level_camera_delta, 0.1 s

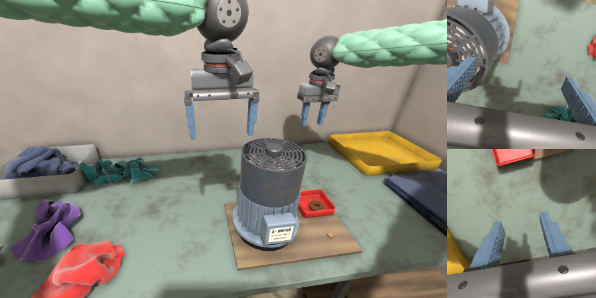R 292 284 667, 0 100 0, -99 0 -13, 46. L -3 196 413, 0 100 1, -99 0 -14, 110. Camera 568, 0 50 86, 100 0 0

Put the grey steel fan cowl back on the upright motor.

R501500500 L471498486499500500500
